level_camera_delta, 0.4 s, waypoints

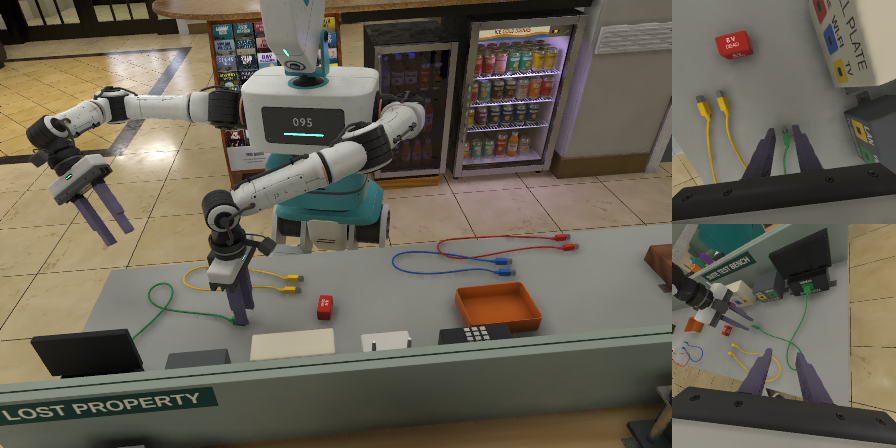R -505 592 814, 51 75 -42, -84 53 -8, 44. L -228 719 693, 0 100 0, -19 0 -98, 32. Base. Camera 762, -3 59 81, 100 5 0

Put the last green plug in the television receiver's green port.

R500500500 L499528500500500500500 B500500500
